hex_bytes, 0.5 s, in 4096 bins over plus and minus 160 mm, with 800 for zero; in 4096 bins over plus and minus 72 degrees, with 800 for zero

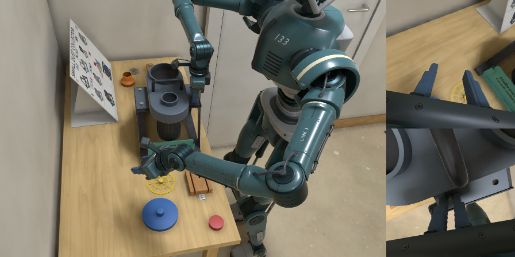R 61 862 997, -4 100 2, -2 -2 100, 12. L -109 898 700, -61 69 39, 53 0 85, 45. Base. Camera 1084, 5 72 70, 100 -6 0

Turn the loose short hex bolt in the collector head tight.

8077FE80280A808C79CCB80080080080080080097B800800800
